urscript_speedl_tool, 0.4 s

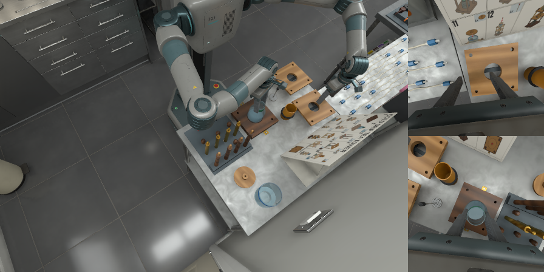R 297 973 574, 13 99 -11, -65 0 -76, 49. L 676 1029 662, 0 100 0, -87 0 -49, 83. Base. Camera 1901, 2 92 39, 100 -2 0

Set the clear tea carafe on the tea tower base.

speedl(in_tool([-0.004, 0.001, 0.022, 0.00, 0.00, 0.00]), a=5) # right
rq_move(169) # right
speedl(in_tool([0.000, 0.000, 0.000, 0.00, 0.00, 0.00]), a=5) # left
rq_move(91) # left
set_base([0.000, 0.000, 0.000])
